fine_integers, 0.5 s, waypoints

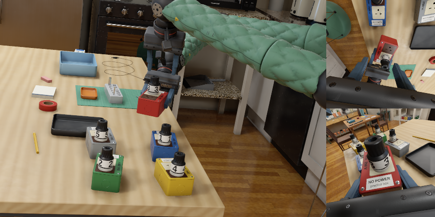R 851 -125 908, 46 77 -43, 86 -51 -1, 70. L 864 -59 1037, -15 -31 -94, 90 -43 0, 62. Camera 1356 1364 1442, -32 -89 -33, -95 29 14
85106,-12532,90783,-19910,-11227,-12515,6989,86375,-5877,103668,24736,15522,-4418,6166

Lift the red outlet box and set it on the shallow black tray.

92108,-13045,90944,-22282,-8317,-14054,5973,88172,-2248,105572,24752,15522,-4410,6166
